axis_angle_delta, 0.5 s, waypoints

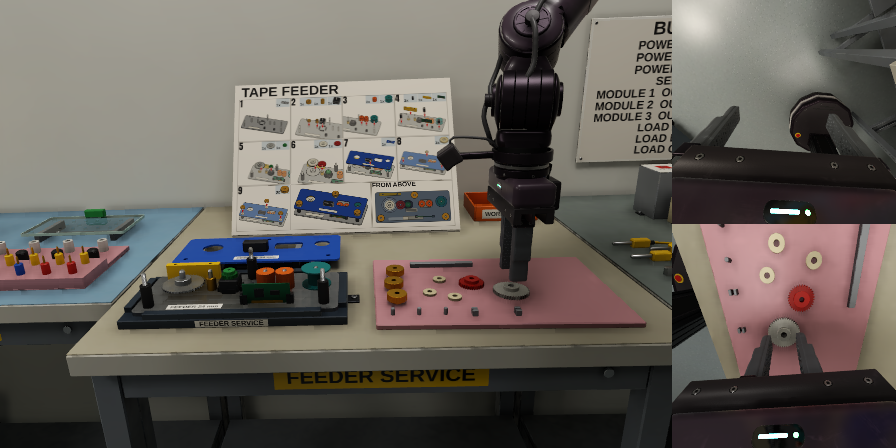R 211 -317 46, 0 0 -100, 64 -77 0, 30. L 486 355 158, 0 0 -100, 0 -100 0, 110. Base. Camera -14 278 307, 63 -71 -31, -76 -65 -4

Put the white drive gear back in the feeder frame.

right position: 0.1 0.0 -2.1; rotation: -0.87 -0.48 0.02 0.1
left position: 0.0 0.0 0.0
base: 0.0 0.0 0.0
